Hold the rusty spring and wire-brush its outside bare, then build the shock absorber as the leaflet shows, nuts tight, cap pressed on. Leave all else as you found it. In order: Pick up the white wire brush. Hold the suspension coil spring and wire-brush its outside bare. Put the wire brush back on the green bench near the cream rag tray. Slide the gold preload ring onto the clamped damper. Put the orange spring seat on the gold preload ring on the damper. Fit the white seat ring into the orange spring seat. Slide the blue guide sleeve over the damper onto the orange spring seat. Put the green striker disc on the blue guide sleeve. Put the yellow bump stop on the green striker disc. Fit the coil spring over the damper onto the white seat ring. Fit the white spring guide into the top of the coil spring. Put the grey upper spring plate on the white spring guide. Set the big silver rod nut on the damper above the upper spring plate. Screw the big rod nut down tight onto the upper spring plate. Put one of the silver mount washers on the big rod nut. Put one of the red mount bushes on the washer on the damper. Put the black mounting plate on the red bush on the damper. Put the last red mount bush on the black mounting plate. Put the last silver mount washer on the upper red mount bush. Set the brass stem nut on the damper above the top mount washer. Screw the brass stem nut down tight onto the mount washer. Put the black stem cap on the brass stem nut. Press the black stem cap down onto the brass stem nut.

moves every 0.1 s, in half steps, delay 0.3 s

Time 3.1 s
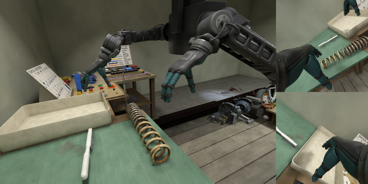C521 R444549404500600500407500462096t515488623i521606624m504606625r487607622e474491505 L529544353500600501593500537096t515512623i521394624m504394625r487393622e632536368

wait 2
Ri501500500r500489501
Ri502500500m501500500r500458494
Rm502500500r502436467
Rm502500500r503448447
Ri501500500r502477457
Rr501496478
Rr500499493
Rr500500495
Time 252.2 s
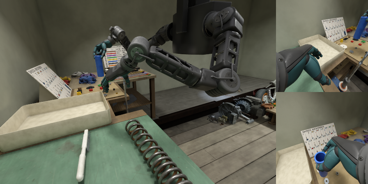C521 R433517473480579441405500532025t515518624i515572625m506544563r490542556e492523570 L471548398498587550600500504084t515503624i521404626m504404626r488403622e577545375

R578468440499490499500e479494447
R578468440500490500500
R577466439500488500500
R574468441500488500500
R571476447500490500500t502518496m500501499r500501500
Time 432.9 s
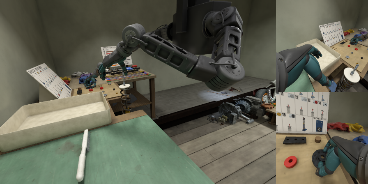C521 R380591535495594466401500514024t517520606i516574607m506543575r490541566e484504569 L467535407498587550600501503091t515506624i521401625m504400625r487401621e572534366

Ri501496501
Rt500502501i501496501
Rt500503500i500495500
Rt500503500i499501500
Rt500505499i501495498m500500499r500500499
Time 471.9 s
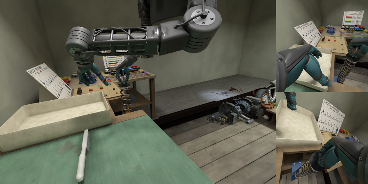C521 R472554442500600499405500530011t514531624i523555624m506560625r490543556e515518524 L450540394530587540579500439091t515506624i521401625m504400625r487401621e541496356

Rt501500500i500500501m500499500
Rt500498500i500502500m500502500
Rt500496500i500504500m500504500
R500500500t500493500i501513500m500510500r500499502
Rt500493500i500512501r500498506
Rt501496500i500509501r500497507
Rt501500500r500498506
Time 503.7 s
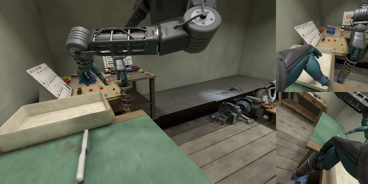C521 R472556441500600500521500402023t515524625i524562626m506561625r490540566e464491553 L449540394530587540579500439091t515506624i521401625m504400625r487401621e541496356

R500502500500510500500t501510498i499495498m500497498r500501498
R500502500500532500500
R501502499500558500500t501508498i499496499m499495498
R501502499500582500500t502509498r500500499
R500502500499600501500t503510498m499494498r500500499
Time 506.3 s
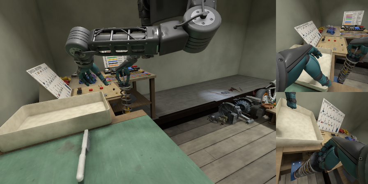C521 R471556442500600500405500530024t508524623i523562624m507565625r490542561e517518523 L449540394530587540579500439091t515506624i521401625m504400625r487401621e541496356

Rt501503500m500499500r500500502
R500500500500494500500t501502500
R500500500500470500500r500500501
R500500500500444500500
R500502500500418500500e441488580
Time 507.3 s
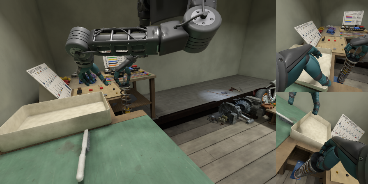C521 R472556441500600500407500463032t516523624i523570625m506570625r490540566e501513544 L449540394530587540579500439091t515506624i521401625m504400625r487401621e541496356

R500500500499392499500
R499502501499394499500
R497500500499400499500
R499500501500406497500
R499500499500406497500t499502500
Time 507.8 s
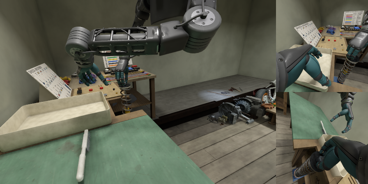C521 R473556441499600501482501402032t515523624i523570625m506570625r490540566e472497555 L449540394530587540579500439091t515506624i521401625m504400625r487401621e541496356

R501498499500406497500t500501500
R501498499500414497500
R501498499500428497500t500501500i501499500
R501500501500454497500t500505500i501495500m500496500
R500500500500480500500i500495500
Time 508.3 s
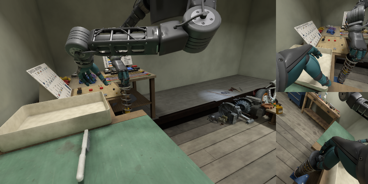C521 R473556442499600500564500423031t515524624i523570625m506570625r490540566e454486543 L449540394530587540579500439091t515506624i521401625m504400625r487401621e541496356

Rt500502500i500494500m500496500
Rt500499500i500494500m500496500
Ri500497500m500496500
Ri500500499m500496501
Rm500495500
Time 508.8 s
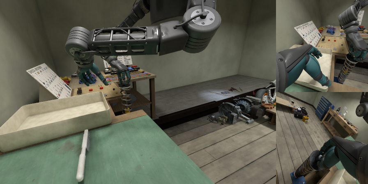C521 R473556442500600500583500444023t515527625i524565626m506566625r490540566e453485539 L449540394530587540579500439091t515506624i521401625m504400625r487401621e541496356

Rm500495500
Rt501502499m500499499
Rt501510498i499497499m500497498r500500499
R499502501500516500500r500500498
R500502500500544500500t501507499i499497500r500500497
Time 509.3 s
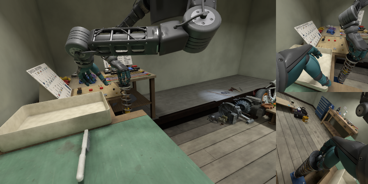C521 R473556441500600500583500444022t514525625i524564625m506561626r490540566e453486539 L449540394530587540579500439091t515506624i521401625m504400625r487401621e541496356

R503502500500568500500t501506499m499496499e528514551
R503502500500582500500t501507498i500498500m499495498r500500498e546528558
R500504500500590500500t503509498i500498500m499494498
R501506499500594500500t505511497i500498500m500494498
R504504499500594500500t506512497i500498500e580550533
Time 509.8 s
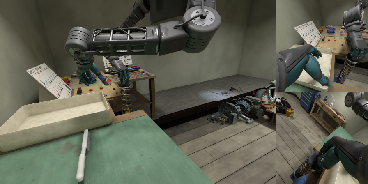C521 R472555441500600500551500414015t513530624i523560624m506560625r490540563e458488548 L449540394530587540579500439091t515506624i521401625m504400625r487401621e541496356

R507504499500598500500t507513497i499496499r500501499
R507504499500604500500t509513497i499496499m500495498
R509504497499610501500t507513497i499497499m500496498
R510502496499616501500t508514496i499495499m500495498r500500499
R511502494499612501500t509514496m500495498e617562433
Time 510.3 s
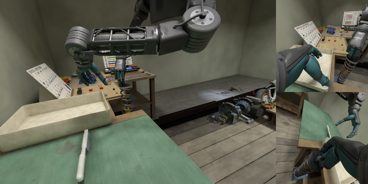C521 R470556442500600501464501407007t508534623i523557624m506555623r490541562e480502555 L449540394530587540579500439091t515506624i521401625m504400625r487401621e541496356

R511500494499592501500t511514496i499495499e590544432
R511500494499564499500t513514496i499496498m499494497r500500499e561526443
R513500490499532499500
R511500489500510500500t513511497i500495498m499493497
Rt513513496i499493498m500491496
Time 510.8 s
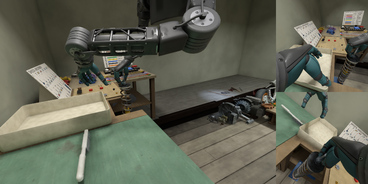C521 R470556443500600500405500468000t504542620i522554623m506554623r490541561e505515542 L449540395530587540579500439091t515506624i521401625m504400625r487401621e541496356

Rt513514495r500500499
Rt513513496i499494498m500492496
Rt510500501i500502500m500499499r500500502
Rt507486505i501512502m500510501r500499505
Rt506479505i501516502m500514501r500499506
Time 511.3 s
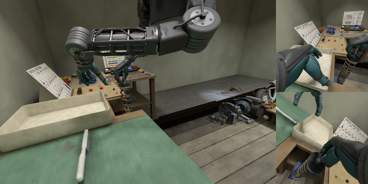C521 R470555443499600500404499472000t505546619i522553623m507555624r490541559e506515540 L449540394530587540579500439091t515506624i521401625m504400625r487401621e541496356

Rt508475506i501514502m500512501
Rt511472506r500500502
Rt512472505r500500501
Rt515471505
R513516499500500497500t518477503
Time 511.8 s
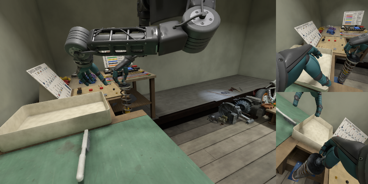C521 R469555442498600500404499472013t504540619i523569625m507568625r490540565e506515540 L449540394530587540579500439091t515506624i521401625m504400625r487401621e541496356

R500504500t505499501
Rt497510500
Rt494513500
R501500499500492500500
R501500499500470500500
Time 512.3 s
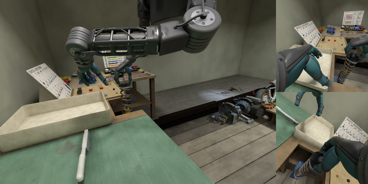C521 R471556442500600500404500472042t521512625i523570626m507570626r490540566e507516540 L449540394530587540579500439091t515506624i521401625m504400625r487401621e542496356

R501500501500446500500
R499500501500422500500t499502500e424466560
R500500500500406500500t499502499
R500500500500402500500t499501499
R500500500499400499500
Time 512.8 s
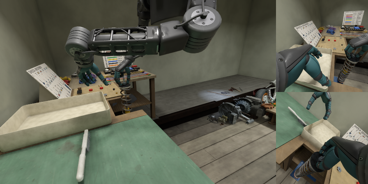C521 R472556441500600500421500439032t516523625i523570626m507570626r490540566e497511548 L450540394530587540579500439091t515506624i521401625m504400625r487401621e541496356

R500500500500400497500t499502500
R499500501500400497500
R500500500499402499500
R497500500499404499500
R500500500500406497500
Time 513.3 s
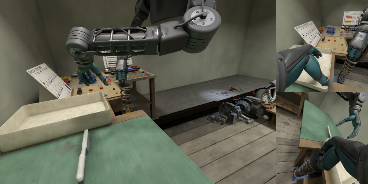C521 R473556441500600501502501400031t515523624i523570626m507570626r490540566e470496554 L449540394530587540579500439091t515506624i521401625m504400625r487401621e541496356

R500498500500408497500
R503498500500422497500
R501498499500442497500i500494500m500494500
R501500499500468500500
R500500500i500494500m500494500
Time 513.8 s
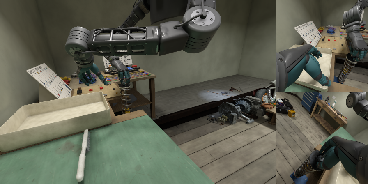C521 R473556442500600500575500434030t515524625i523570626m507570626r490540566e455487542 L449540394530587540579500439091t515506624i521401625m504400625r487401621e541496356

Ri500494500m500494500
Ri500494500m500494500
Ri500499500m500494500
Rt501509498i499495498m499497498
Rr500500498
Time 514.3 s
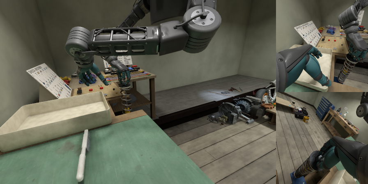C521 R473556442500600500584500445022t515524625i524562626m507561626r490540566e454487539 L449540394530587540579500439091t515506624i521401625m504400625r487401621e541496356

R499502501500506500500t501509498i499494498m499496497
R499502501500530500500
R500502500500556500500t500507499m500495498r500500498
R500504500500576500500t501509498i500496499
R499504499500588500500t502510498m500494498
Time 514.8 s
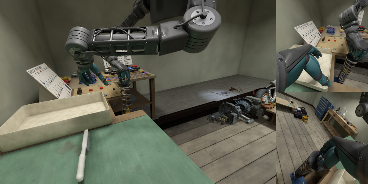C521 R473556441500600500578500438015t515529624i523558625m506560625r490540564e454487541 L449540394530587540579500439091t515506624i521401625m504400625r487401621e541496356

R499504501500592500500t504511497i499495499r500501499
R500504500500592500500t505513497m500493497
R503504500500594500500t507514497i499495499
R503504500501600501500t509515497m500492497r500500499
R503504500501606501500t512515496i498494498
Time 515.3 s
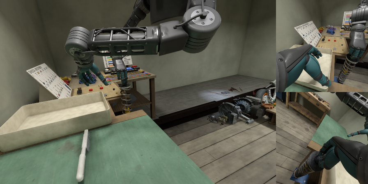C521 R472555441500600500513500401012t509530623i524556624m506559625r490541562e465492553 L449540394530587540579500439091t515506624i521401625m504400625r487401621e541496356

R507504501500612500500t509516496i498493498m499492497r500500499
R510504499499618501500t510516495i498491497m499495498
R510502496499606501500t511516495r500500499
R510502496500584500500t513516496i498490497m500495499
R510502496500552500500t514516496i498490497m500495499
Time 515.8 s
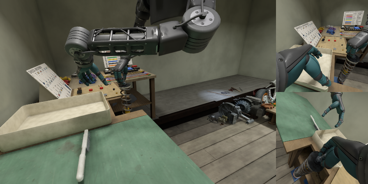C521 R470555442500600500432500427003t504535622i523556625m506551622r490541561e486506553 L449540395530587540579500439091t515506624i521401625m504400625r487401621e541496356

Rt514516495i498489496m500494497
Rt514518494i497488495m500492496r500501499
Rt514519494i497487495m499491496
Rt514520493i497487495m499491496
Rt514515495i498491496m499495497
